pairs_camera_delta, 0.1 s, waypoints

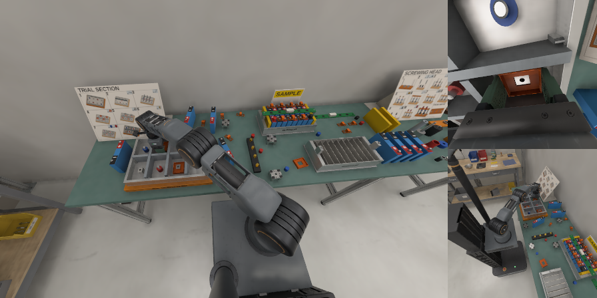R -330 -15 798, -1 56 83, -9 -83 56, 61. Base. Head -5 56. Camera 718, 0 -56 -83

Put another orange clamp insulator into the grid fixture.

position x=+0 y=+2 z=+4 rotation rx=+0.0 ry=+0.0 rz=+0.0 grip=-10 | base forward=+1 left=+0 turn_left=+0.0 | head pan=-0.1 tilt=-0.1
